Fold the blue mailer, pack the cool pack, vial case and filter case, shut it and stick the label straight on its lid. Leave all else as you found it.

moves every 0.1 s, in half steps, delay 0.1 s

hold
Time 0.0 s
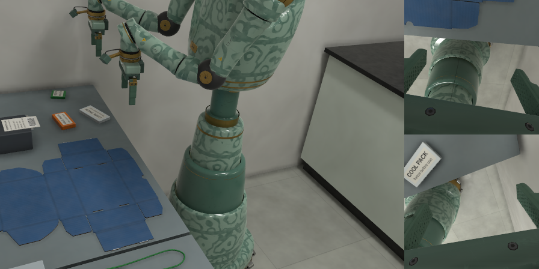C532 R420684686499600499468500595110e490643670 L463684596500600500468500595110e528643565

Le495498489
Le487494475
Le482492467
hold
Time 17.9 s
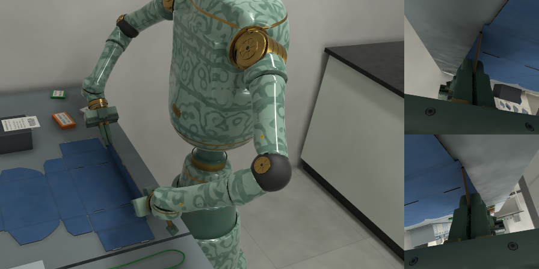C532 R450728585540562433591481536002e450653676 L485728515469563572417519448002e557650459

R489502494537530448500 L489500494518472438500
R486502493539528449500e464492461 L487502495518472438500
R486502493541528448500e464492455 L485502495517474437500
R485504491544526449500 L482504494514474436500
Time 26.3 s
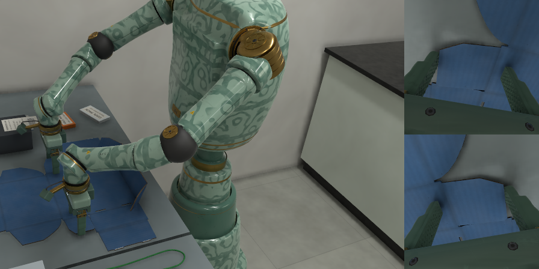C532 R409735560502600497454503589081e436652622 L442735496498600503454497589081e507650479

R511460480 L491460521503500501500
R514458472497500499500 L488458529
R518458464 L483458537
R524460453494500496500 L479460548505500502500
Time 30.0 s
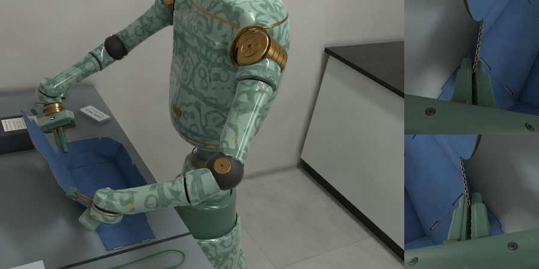C532 R416728567536570438407533483003e446664648 L452728498470571564567468567002e535662471

R498516510494446552500 L504512494462554538500
R496514506495452556500 L502508495460548539500
R497512503494458559500e509500527 L501506497459544541500
R500510504489464561500e519504540 L503504501459538547500
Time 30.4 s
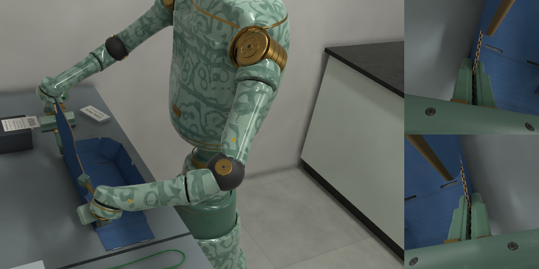C532 R416729568529577443411500455003e447664650 L452729498469577556588501548002e537662471

R503508503484468561500 L503502503461532551500
R506508504485470563500 L507502506461528551500
R508506503487472562500 L507500506460528549500
R510506504488474564500 L508502508458526550500
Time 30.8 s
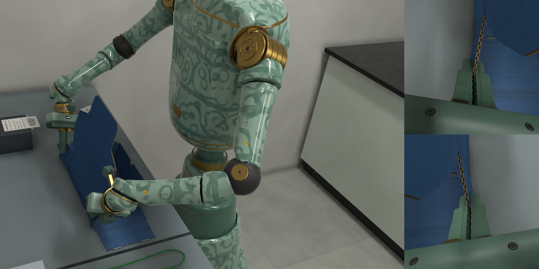C532 R417729568508576435431457442002e453666660 L454729498452576543587543522002e549664471

R514506503490476565500 L508502508457524548500
R515506505493476566500 L510502509455522549500
R516506502495478565500 L511502511455520547500
R510506502499488533500 L505502507477510523500
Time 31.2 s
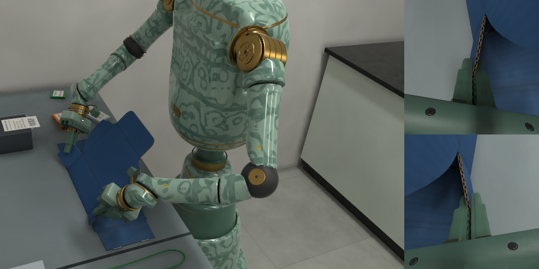C532 R420729569481566427471425440002e463669668 L456729500430566526566574488002e560667474

R498506501505502481500 L497502499512498486500
R488506496512514445500 L488502492537486459500
R486506497514518436500 L487504490545482451500
R490508498516522435500 L491504493542478450500
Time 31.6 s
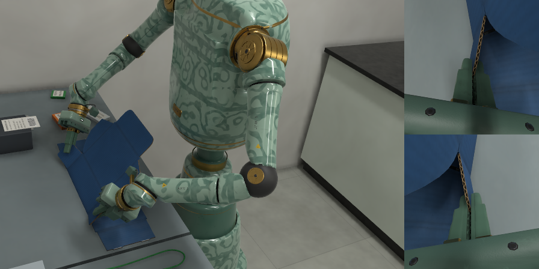C532 R418729569497573432446442439002e457667664 L454729499443574537581558508002e553664471

R491508499517524437500 L493504494539474449500
R494508500519526438500 L493506494537472448500
R494508500523528441500 L493506494534470447500
R498508501521534448500 L497504497527466452500
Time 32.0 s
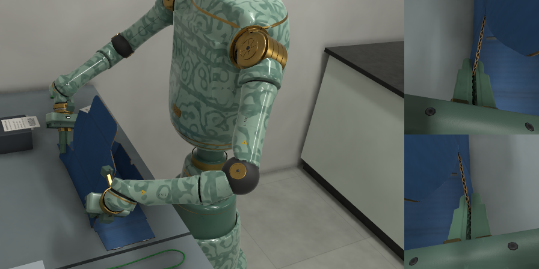C532 R416729568520578441418480446002e448664655 L453729498463578550591520536002e542662470

R503508503522544458500 L500504500519456457500
R510508504522554469500 L507502506509446464500
R518506506524560479500 L514502512499440468500
R521506504525564487500 L515500515495436472500
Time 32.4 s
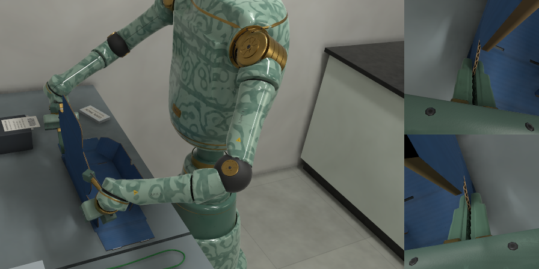C532 R418729569516582445402509485002e447663656 L454729499464582544569491572002e541660468

R527504502526564494500 L515500520491436478500
R528504499524564496500 L514500522490436480500
R528504495522564495500e519520499 L513500527490436480500
R528504490520564496500 L510500528490434482500
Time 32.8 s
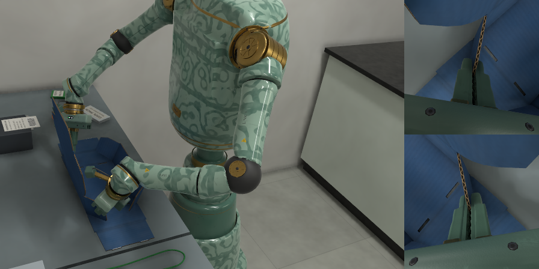C532 R422728569496588452404511528002e450664661 L457728503459588524533489594002e545661468

R530504488519564499500 L506502530490434487500
R528504484515566500500 L502502530491434489500
R525506481515564500500 L499502529491434489500
R523506477515564500500 L495502528492434490500
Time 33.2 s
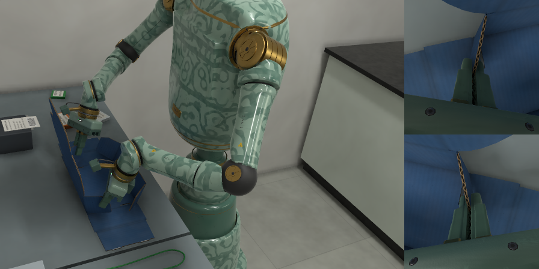C532 R427728566476592468429506570002e457672654 L457728509460592498484495599002e543669477

R520506474514564503500 L490504528492434490500
R516506472514566503500 L487504525490434491500
R514508470513564501500 L484506524492434490500
R510508476511546500500 L486506519495450493500
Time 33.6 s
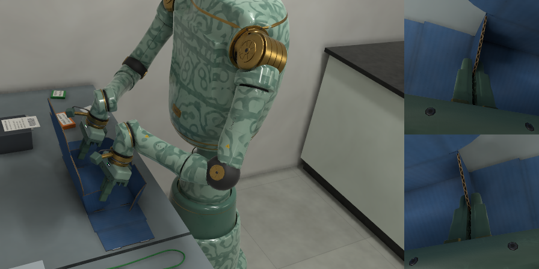C532 R430727561464593492471497596002e466680636 L455727514472593475440504580002e534678495

R505508487504520500500 L493506509498476496500
hold
R505506496501498497500 L500504500502500499500
hold
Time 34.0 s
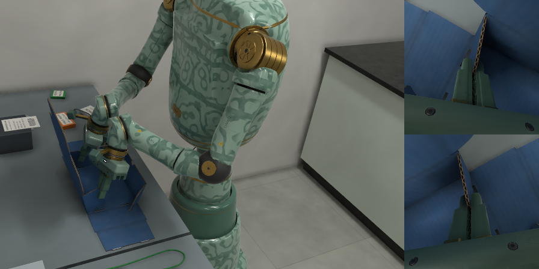C532 R431727560462593497480495598002e469681631 L454727515476592470432506573002e532680500

hold
R500500500500500500500 L500500500500500500500
hold
hold
hold
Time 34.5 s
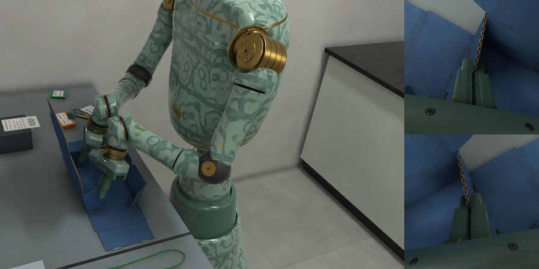C532 R431727560463593497481495598002e469681631 L454727515476593470432506573002e532680500

hold
R500500500500500500518 L500500500500500500518
hold
hold
hold
